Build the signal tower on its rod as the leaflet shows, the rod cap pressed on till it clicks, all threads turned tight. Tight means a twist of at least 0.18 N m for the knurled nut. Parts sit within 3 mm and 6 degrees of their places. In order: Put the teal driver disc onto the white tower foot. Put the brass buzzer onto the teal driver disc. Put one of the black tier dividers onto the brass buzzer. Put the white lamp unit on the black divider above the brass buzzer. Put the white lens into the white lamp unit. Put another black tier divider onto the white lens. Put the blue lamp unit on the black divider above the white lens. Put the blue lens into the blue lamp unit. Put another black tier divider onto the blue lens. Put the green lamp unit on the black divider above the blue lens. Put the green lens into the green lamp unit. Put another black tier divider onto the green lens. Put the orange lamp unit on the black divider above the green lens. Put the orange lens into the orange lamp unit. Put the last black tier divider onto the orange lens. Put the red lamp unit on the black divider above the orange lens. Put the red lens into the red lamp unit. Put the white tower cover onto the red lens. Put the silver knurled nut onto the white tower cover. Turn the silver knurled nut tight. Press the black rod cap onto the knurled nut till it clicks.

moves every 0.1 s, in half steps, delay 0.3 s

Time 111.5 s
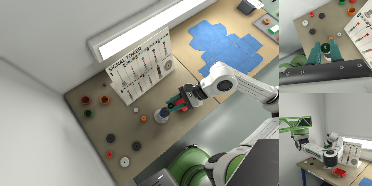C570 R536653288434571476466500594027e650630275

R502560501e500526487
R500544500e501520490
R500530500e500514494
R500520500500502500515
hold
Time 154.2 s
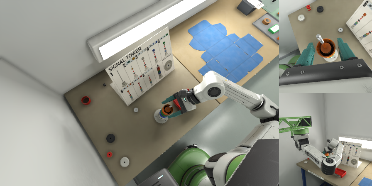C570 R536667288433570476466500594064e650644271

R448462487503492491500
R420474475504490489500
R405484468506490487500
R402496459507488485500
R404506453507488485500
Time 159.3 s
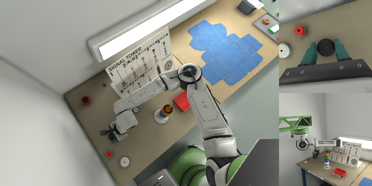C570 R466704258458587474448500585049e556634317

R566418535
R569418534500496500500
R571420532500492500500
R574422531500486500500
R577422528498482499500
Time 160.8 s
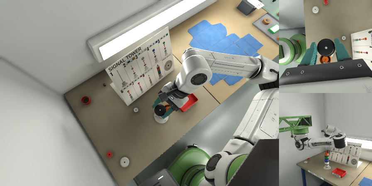C570 R526643282463587466431500573049e626609301

R518504510
hold
hold
R500500500
hold
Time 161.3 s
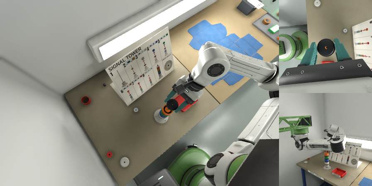C570 R536642287464586465431500573049e636612292

R500506500501498498500
R500512500
R500514500
R500516500
R500522500
R500530500
R500546500502500501500
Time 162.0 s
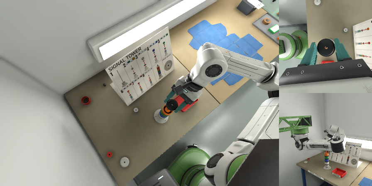C570 R536644287465587465431501572049e636613293

R500560500e508532496
R500558500
R502550501
R502536501
R500524500500500500515
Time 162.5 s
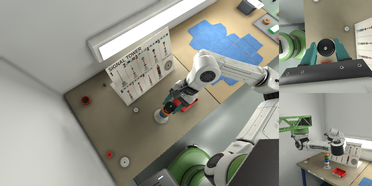C570 R536655287465587466431500572049e637619292

hold
R500502500
hold
hold
hold
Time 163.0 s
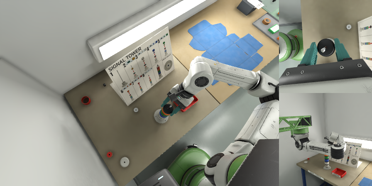C570 R536663287465587466431500572049e637624292

hold
hold
R506486506
R513470511
R513446513
R503428505
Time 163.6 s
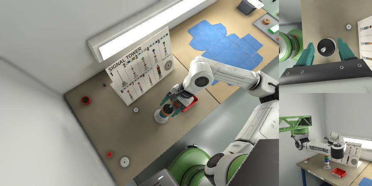C570 R536663287465587466431500572064e637624292

R480422485
R455428464e463438530
R436442447e449440540
R427456435e439442543
R422468430
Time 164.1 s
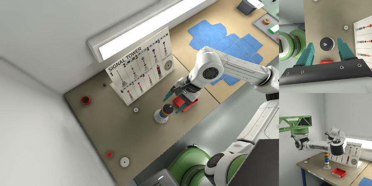C570 R537649288465587466431500572064e637616292

R423474428499500502479
R422484425
R422496425
R424520430494500506500e411474531
R428544438490502511500e422506531
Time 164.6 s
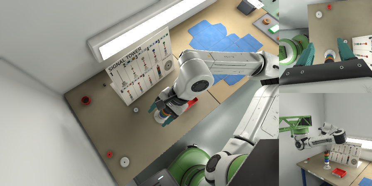C570 R518637271465587466431500572064e619600303

R431564447490502511500e423528533
R433574454490500511500e422536531
R435578461490500509500e421542528
R436580464492500510500
R436584466493500508500
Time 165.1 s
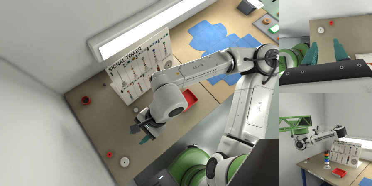C570 R498645254460583462431500572043e596596313

R437586468493502508500
R440588471496502507500
R444590473496500507500
R445592475494500506500
R451592477494502506500
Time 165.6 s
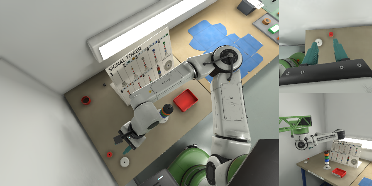C570 R481666244454577455431501572043e574608318

R462586481496502505500
R475576487499500504500
R485558495499500504500
R492538497
R498518499
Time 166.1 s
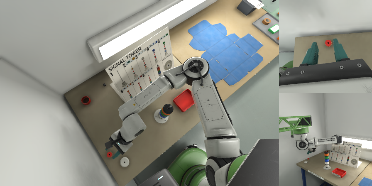C570 R468689237450572452431501572043e558626318

hold
hold
hold
hold
R494514494
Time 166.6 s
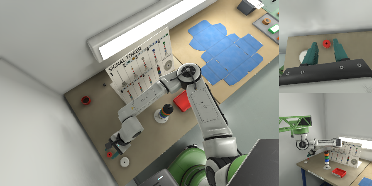C570 R466698236449571451431500572043e556633317

R487530487
R482540484
R482542484
R486536485
R491524490
hold
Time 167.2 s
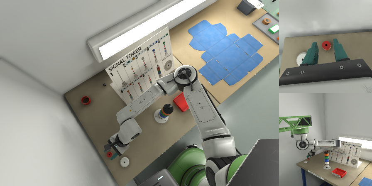C570 R463704234449571451431500572043e552637315

R500502500
hold
R500500500500500500480
hold
hold
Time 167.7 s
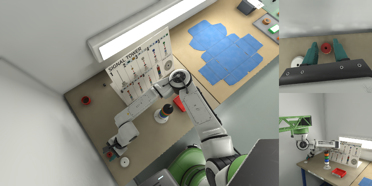C570 R461709232449571451431500572043e549641314

R500500500
hold
hold
hold
R500500500500500500495
hold
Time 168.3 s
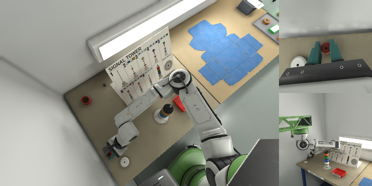C570 R461709232449571451431500572026e549641314

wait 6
R506490506
R515476513
R525456525
R532440536500502500500
R537430546500510500500
R536428550500518500500
R532434544500518500500e563438513
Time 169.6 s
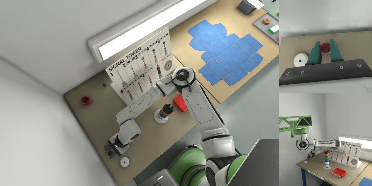C570 R464705235449571451431500573026e553638316

R528444537500514500500
R520458523498510499500
R512472515
R506486508500502500500
hold
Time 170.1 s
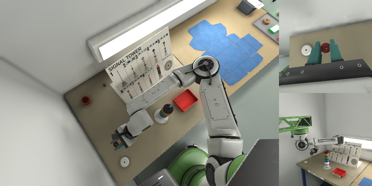C570 R473687247443571458441500581026e569622319

hold
hold
R499496497e499498502
R501488498e498488499
R500474500e497474501
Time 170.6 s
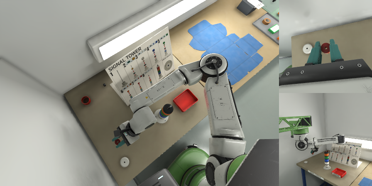C570 R475683249442571460443500582026e573620319

R500460500e500462500
R500448500e502452501
R500448500e502450501
R500450500e500452500
R500454500e500456500
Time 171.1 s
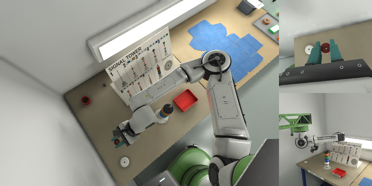C570 R474677249442571460443500582026e573615319

R500454500e500454500
R500452500e500454500
R500454500e500454500
R500456500e500456500
R500458500e500458500
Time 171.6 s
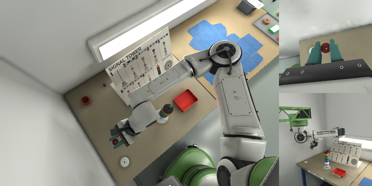C570 R474664249442571460443500582026e573602319

R500462500e500462500
R501466498e498462499
hold
Re500498500
R500486500e502492501
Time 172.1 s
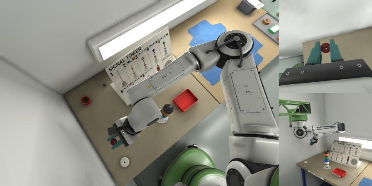C570 R474653249442571460443500582026e573590319

R500480500e500482500
Re499484502
R500498500
hold
hold
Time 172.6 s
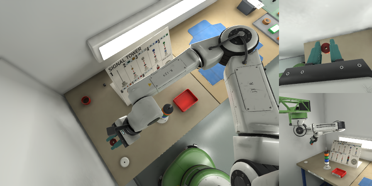C570 R474649249442571460443500582026e573586319

hold
R514494509500502500500
R531492521500504500500
R553488537500508500500
R570484549500512500500
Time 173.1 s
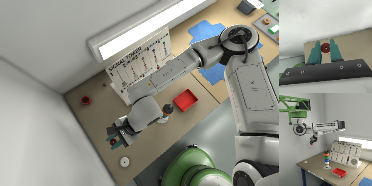C570 R475649249442571460443500582026e573585319

R584482558500516500500
R587482561500518500500
R588482563500520500500
R588482565500522500500
R588482565500524500500
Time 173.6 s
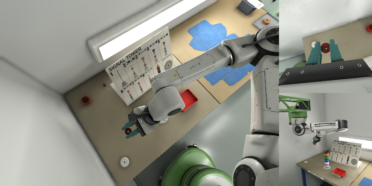C570 R492645261438571466452500588026e596582316

R589482562500526500500
R592484558500526500500
R594486555500524500500
R586490546500522500500
R574494537500518500500
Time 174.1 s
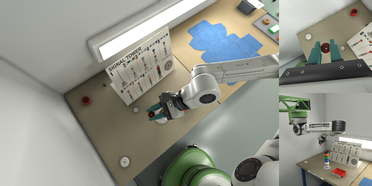C570 R515641278432571481472500596026e632580296

R555498525
R537502515
R517504506
R506502502
hold
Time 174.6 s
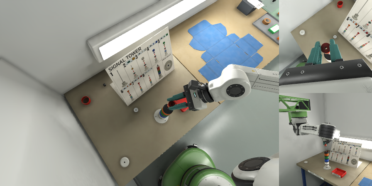C570 R535639288430570491487500599026e653583271

hold
R497504501
R497510501
R498514499498502499500
R500516500
R500518500
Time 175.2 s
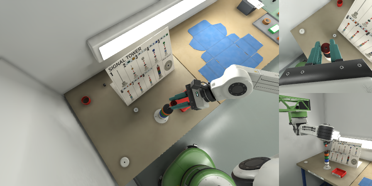C570 R536640288430571491486500599026e655585268

R500524500
R501538498
R500550500
R500552500
R500544500
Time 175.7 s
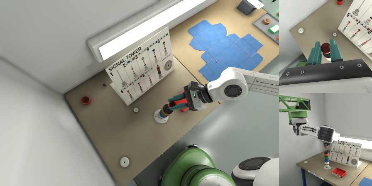C570 R536645288430571490487501599026e654588269

R501530498
R500520500503500499516
R500510500
R500502500500500500500
hold
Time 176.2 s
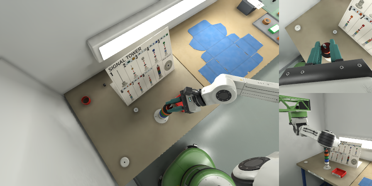C570 R536656288430571491487501599026e653595269

hold
hold
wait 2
R508486501
R516470503
R515452505
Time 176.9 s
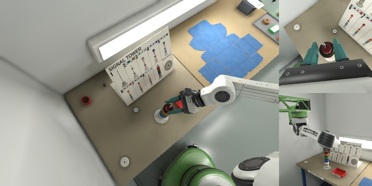C570 R536658288430571491487500599042e653596269

R503442505
R469448504
R435464506
R409484507e432458610
R397496506
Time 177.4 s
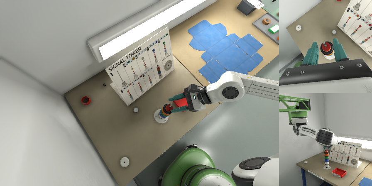C570 R538649289430571491487500599042e655590267

R393506504
R392512506500502500500
R394518509501506498500
R393522511501508496523e365478581
R396524516501512496500e371502564
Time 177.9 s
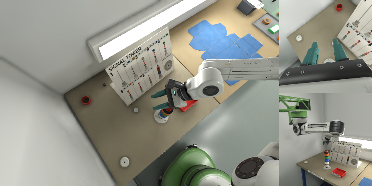C570 R515645291430571491487500599042e635580294

R397528518502516494500e384528552
R400530521501518492500e389538541
R401534524501522492500e386544531
R404538527501524492500
R406544528499526489500
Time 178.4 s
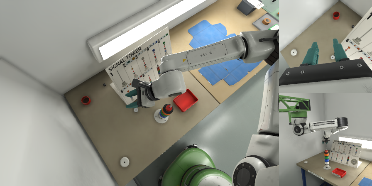C570 R487651294432573496495500600043e602578314

R409548526498530487500
R410552523498532487500
R411558519499530489500
R416562516497528489500
R422568514497526489500
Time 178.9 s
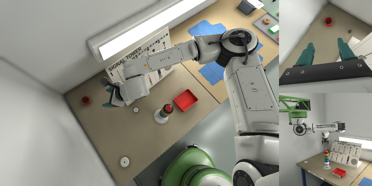C570 R461661300440579510517501599065e571589319

R426574513499522491500
R431582517498516493500
R439584520497514495500
R449576521499510497500
R458566518501508498500
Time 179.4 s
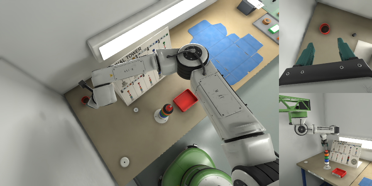C570 R438678304451585521540500592065e542602313

R470550515
R482534511
R493516508
hold
hold
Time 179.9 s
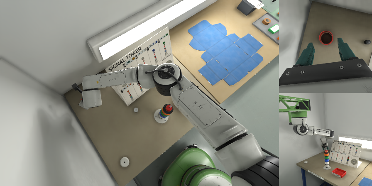C570 R425697308456587524547500588065e526613303

hold
hold
R500498500498500499500
hold
R502498501
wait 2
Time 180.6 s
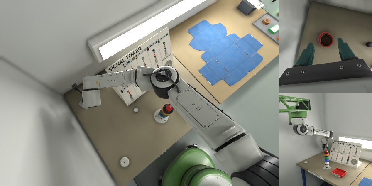C570 R424699309456587524547500588065e525615301

hold
R492514504
R485530508
R478542509
R477542511502500501500
